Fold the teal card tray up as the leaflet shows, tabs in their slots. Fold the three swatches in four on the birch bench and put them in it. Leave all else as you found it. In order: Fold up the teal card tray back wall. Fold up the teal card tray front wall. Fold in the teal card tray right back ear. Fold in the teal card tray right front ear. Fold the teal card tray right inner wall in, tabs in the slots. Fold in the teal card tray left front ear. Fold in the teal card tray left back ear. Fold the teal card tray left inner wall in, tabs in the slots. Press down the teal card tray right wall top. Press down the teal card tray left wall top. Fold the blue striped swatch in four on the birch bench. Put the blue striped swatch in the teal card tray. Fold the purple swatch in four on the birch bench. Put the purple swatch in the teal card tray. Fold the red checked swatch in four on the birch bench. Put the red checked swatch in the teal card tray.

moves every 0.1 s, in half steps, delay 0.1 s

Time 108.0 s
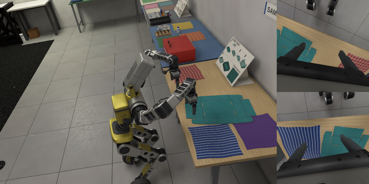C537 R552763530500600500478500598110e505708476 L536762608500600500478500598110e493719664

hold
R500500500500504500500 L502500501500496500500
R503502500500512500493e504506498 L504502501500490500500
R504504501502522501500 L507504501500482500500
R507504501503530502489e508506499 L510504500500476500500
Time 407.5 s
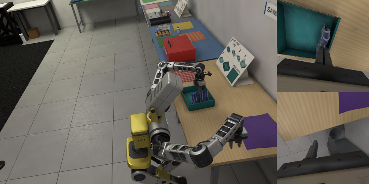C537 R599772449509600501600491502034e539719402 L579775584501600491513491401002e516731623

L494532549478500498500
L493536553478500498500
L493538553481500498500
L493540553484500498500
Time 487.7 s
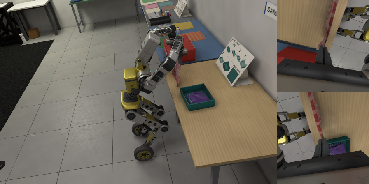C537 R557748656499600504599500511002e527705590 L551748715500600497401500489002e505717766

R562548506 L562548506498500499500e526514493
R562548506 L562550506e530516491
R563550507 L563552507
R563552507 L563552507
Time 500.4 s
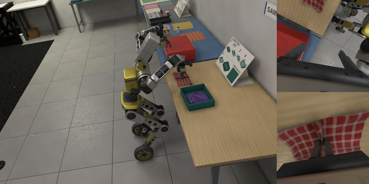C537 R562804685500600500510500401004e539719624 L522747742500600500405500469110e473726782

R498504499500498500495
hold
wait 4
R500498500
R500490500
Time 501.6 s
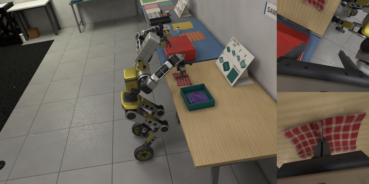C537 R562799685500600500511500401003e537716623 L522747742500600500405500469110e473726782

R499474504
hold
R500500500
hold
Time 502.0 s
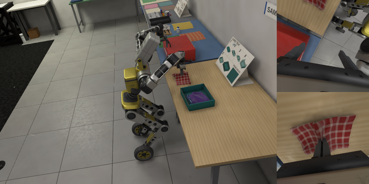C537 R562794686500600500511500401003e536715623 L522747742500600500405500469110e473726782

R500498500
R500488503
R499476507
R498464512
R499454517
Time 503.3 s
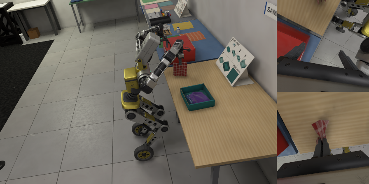C537 R561771698500600500511500401003e531713633 L522747742500600500405500469110e473726782

hold
R500498500
hold
hold
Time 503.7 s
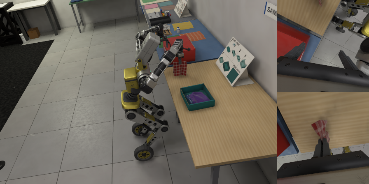C537 R560771699500600500511500401003e530713633 L522747742500600500405500469110e473726782

hold
hold
hold
hold
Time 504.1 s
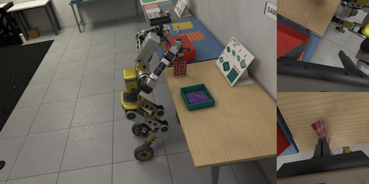C537 R560771699500600500511500401003e530713633 L522747742500600500405500469110e473726782

hold
hold
hold
hold
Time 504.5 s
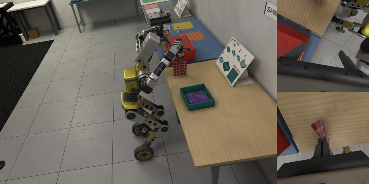C537 R560771699500600500511500401003e530713633 L522747742500600500405500469110e473726782

hold
hold
hold
hold
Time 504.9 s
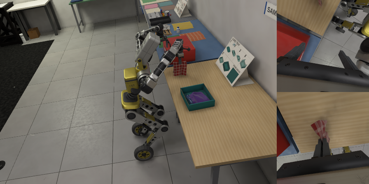C537 R560771699500600500511500401003e530713633 L522747742500600500405500469110e473726782

hold
hold
hold
hold
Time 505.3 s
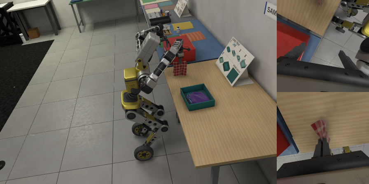C537 R560771699500600500511500401003e530713633 L522747742500600500405500469110e473726782

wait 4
R501500498512500502500
R501500496523500503500
R500502490530500504500
R501506486530500504500
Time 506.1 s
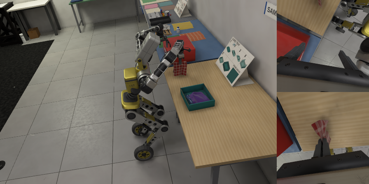C537 R561771698498599514511514402003e533712624 L522747742500600500405500469110e473726782

R503510477529500502500
R502518471524500502500e512500428
R501526463519500502500e508504432
R505532455516500502500
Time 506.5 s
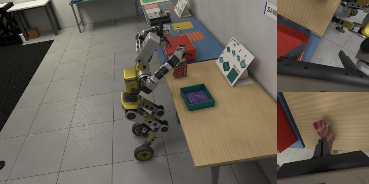C537 R561775692497595532511532406003e536712608 L522747742500600500405500469110e473726782

R507540447513500503500
R505540445512500502500
R503526467507500501500
R500508490
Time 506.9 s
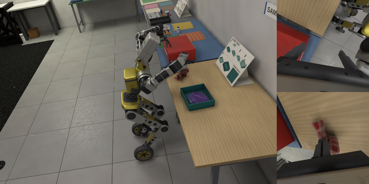C537 R562783682496591540510541409003e538715594 L522747741500600500405500469110e473726782

hold
hold
L500500500
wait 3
R502504488504500501500
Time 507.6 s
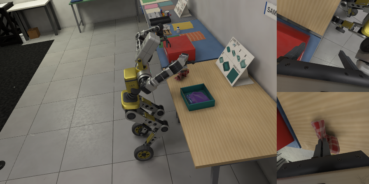C537 R562783682496592540510540409003e538715595 L522747742500600500405500469110e473726782

R504508475
R506514461504500501500
R503522454504500501500
R503530451507500501500
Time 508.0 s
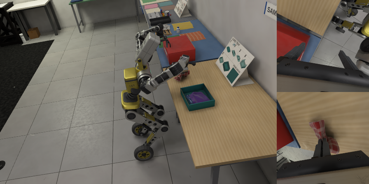C537 R563785675495590543510543410003e538718586 L522747742500600500405500469110e473726782

R505536455509500502500
R506540461507500501500
R503542467504500501500
R500540477504500501500
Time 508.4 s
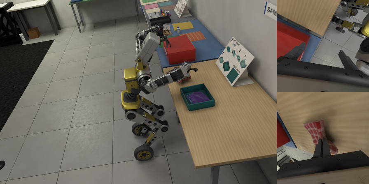C537 R564793666495588548510548413003e538724577 L522747742500600500405500469110e473726782

R501536486504500501500
R502526491
R501516496
hold
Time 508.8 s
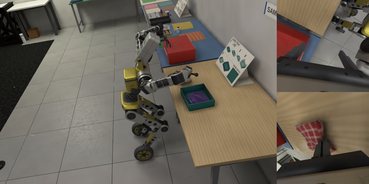C537 R564800663494587550509550414003e539728574 L522747742500600500405500469110e473726782

R500502500
hold
hold
R499486502498500499500
R500472503494500498500
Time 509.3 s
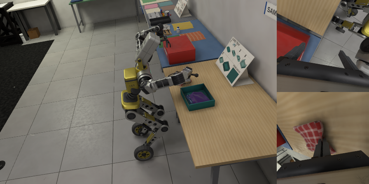C537 R564800663494587549509550414003e539727575 L522747742500600500405500469110e473726782

R499456504488500498500e490462523
R499446504486500499500e486456527
R499440502486500499500
R500440497484500500500
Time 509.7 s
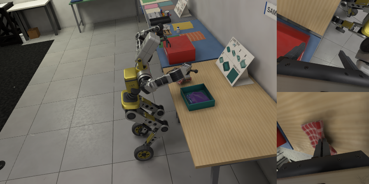C537 R564790664496591541510542410003e536718579 L522747742500600500405500469110e473726782

R501438496486500499500
R500438497486500499500
R502440494486500499500
R501440493488500498500
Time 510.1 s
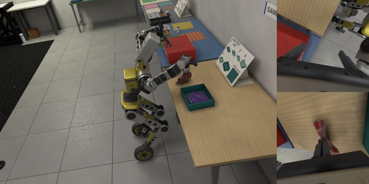C537 R564776663497595531510531406003e532712583 L522747742500600500405500469110e473726782

R501440486491500498500
R502440478493500499500
R504444473493500499500
R505450465493500499500
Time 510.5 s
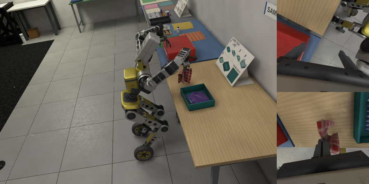C537 R565763659498597525510525404003e528708583 L522747742500600500405500469110e473726782

R502456458e480488487
R503462451497500500500
R506470444
R509478441497500500500
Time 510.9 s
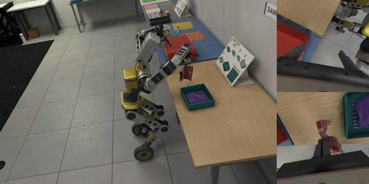C537 R566754649498598522510522403003e524707578 L522747742500600500405500469110e473726782

R518490442497498500500
R526498444
R535504446
R538508449500498500500
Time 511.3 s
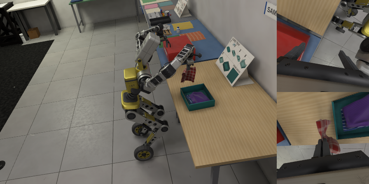C537 R570752637498598521511521403003e524710572 L522747742500600500405500469110e473726782

R529514451
R519518451e495510478
R508522461
R503522474
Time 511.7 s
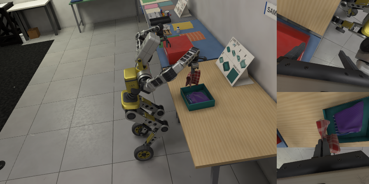C537 R576755626497598521512521403003e523713567 L522747742500600500405500469110e473726782

R501514486
R501504496
hold
hold
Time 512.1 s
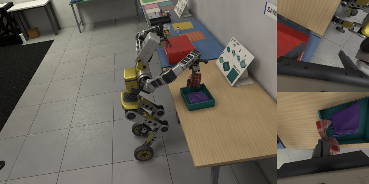C537 R576757623497598521512521403003e523714566 L522747742500600500405500469110e473726782

hold
hold
hold
hold
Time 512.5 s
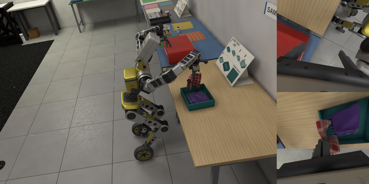C537 R576757623497598521512521403003e523714566 L522747742500600500405500469110e473726782

hold
hold
hold
hold
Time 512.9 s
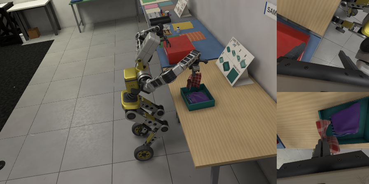C537 R576757623497598521512521403003e523714566 L522747742500600500405500469110e473726782

hold
hold
hold
hold
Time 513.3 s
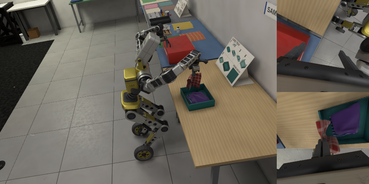C537 R576757623497598521512521403003e523714566 L522747742500600500405500469110e473726782

hold
hold
hold
hold
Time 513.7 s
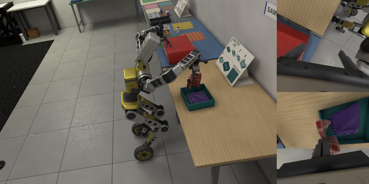C537 R576757623497598521512521403003e523714566 L522747742500600500405500469110e473726782

hold
hold
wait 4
R501512498507498501500
R504524495514498501500
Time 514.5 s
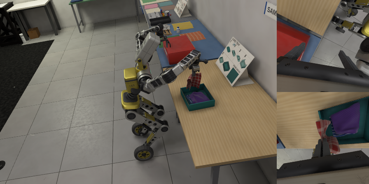C537 R576758624497598522512522403003e523715565 L522747742500600500405500469110e473726782

R504528488519500502500
R504526482519502502500
R503526474516500502500
R504526463513500503500
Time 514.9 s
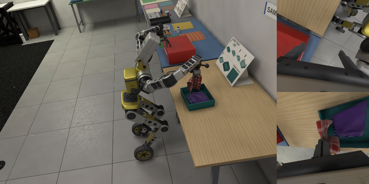C537 R577764620496594535512535407003e522722557 L522747742500600500405500469110e473726782

R506528454509500502500
R507532447506500499500
R506538444504500501500
R508540442504500501500
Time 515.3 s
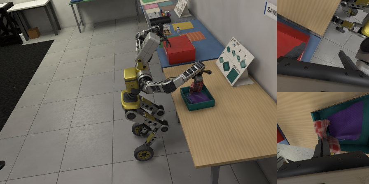C537 R578770610495591541512541410003e519729550 L522747742500600500405500469110e473726782

R507542439504500501500
R507544439504500501500
R506546444503500500500
R507544449503500500500
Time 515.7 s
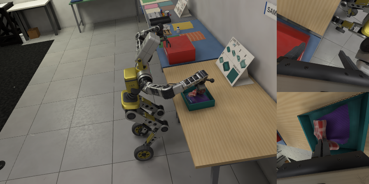C537 R580780597494590544511544411003e516736545 L522747742500600500405500469110e473726782

R505542458504500501500
R503540467504500501500
R502534478503500500500
R503524487
